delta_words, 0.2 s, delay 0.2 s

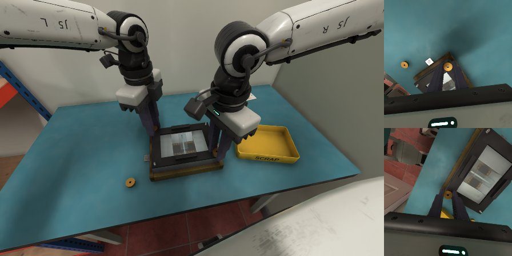R 68 336 226, 0 100 0, -54 0 84, 23. L -121 335 313, 0 100 0, 28 0 96, 24. Base. Camera 407, 0 73 68, 100 0 0

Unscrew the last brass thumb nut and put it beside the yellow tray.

R right 0 tipaway 0 close 10 L right 0 ccw 35 open 10
